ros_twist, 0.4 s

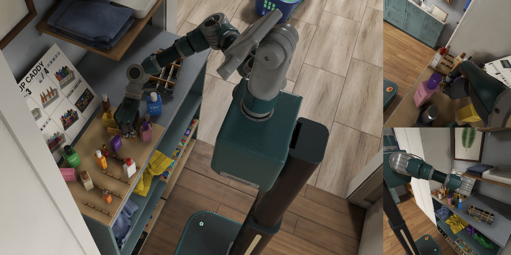R 454 -92 65, -15 27 -95, 6 96 26, 0, tips 14 36 125, 23 50 125, 6 52 126, -10 41 60, -22 40 54. Base. Camera 42 571 1321, 15 -52 -84, -93 -36 6

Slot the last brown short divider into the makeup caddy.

twist: {linear: {x: 0.000, y: 0.001, z: 0.032}, angular: {x: 0.00, y: 0.00, z: -0.01}}
gripper: {position: 0.000}
thumb: {thumb_x: 0.000, thumb_y: 0.000, thumb_z: 0.000}
index: {index_x: 0.000, index_y: 0.000, index_z: 0.000}
middle: {middle_x: 0.000, middle_y: 0.000, middle_z: 0.000}
ring: {ring_x: 0.000, ring_y: 0.000, ring_z: 0.000}
little: {little_x: 0.000, little_y: 0.000, little_z: 0.000}
cmd_vel: {linear: {x: 0.000, y: 0.000}, angular: {z: 0.000}}
